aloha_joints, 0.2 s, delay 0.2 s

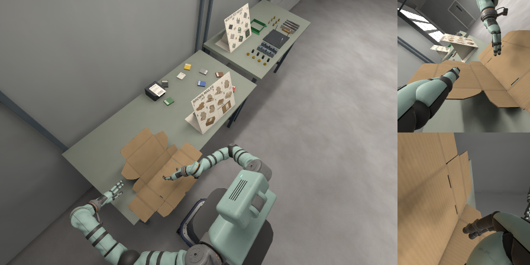R joints 37 34 -54 119 32 -68 6, 455 -25 848, 64 -10 -76, 20 98 4, 81, tips 15 -9 104, 18 87 105, 3 89 105. L joints 56 48 -20 57 135 -106 -44, 584 287 940, 7 -23 -97, -11 97 -24, 25, tips 47 -87 62, 22 -121 81, 4 -129 86. Torso joints 243. Base. Camera 203 233 2045, 22 -44 -87, -78 -61 11
[0.972, 0.835, -0.347, 0.987, 2.364, -1.843, -0.775, 0.31, 0.047, -0.087, 0.062, 0.022, -0.121, 0.081, 0.004, -0.129, 0.086, 0.653, 0.601, -0.935, 2.078, 0.551, -1.191, 0.102, 1.00, 0.015, -0.009, 0.104, 0.018, 0.087, 0.105, 0.003, 0.089, 0.105, 0.243, 0.000, 0.000, 0.000]

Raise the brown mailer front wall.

[0.977, 0.769, -0.305, 0.886, 2.315, -1.891, -0.801, 0.32, 0.047, -0.087, 0.062, 0.022, -0.120, 0.082, 0.004, -0.128, 0.086, 0.619, 0.577, -0.926, 2.026, 0.548, -1.149, 0.053, 1.00, 0.013, -0.010, 0.104, 0.018, 0.089, 0.105, 0.004, 0.089, 0.105, 0.262, 0.000, 0.000, 0.000]
